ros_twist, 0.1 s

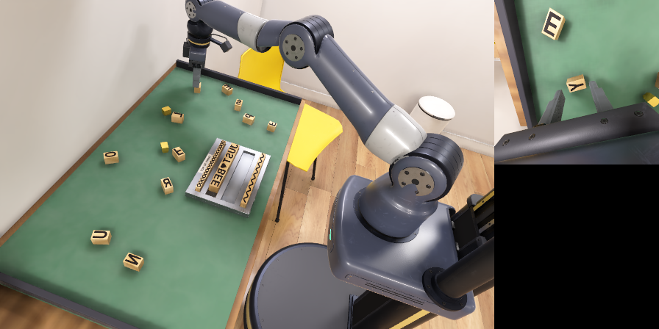R 684 -283 52, 2 1 -100, -32 95 0, 46. Base. Camera 351 536 627, 9 -68 -73, -94 -29 15

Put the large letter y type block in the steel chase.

twist: {linear: {x: -0.004, y: -0.004, z: -0.050}, angular: {x: 0.00, y: 0.00, z: 0.00}}
gripper: {position: 0.046}
cmd_vel: {linear: {x: 0.000, y: 0.000}, angular: {z: 0.00}}
